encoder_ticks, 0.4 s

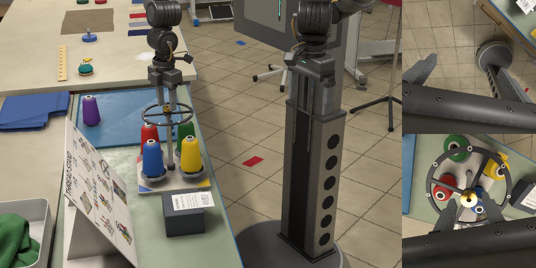R joints 98 0 -107 90 -73 8 167, 500 -12 256, 0 0 -100, -21 98 0, 46. L joints -14 124 11 125 -66 24 138, 367 478 411, 0 0 -100, 0 -100 0, 110. Torso joints 896. Base. Camera 1231 1393 984, -46 -76 -47, -85 53 -3
3162,2052,828,3067,1218,2141,3949,46,1890,3463,2177,3470,1303,2319,3618,110,896,0,0,2048

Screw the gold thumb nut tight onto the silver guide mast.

3235,2103,798,3154,1253,2185,3904,46,1885,3464,2179,3472,1305,2317,3622,110,898,0,0,2048
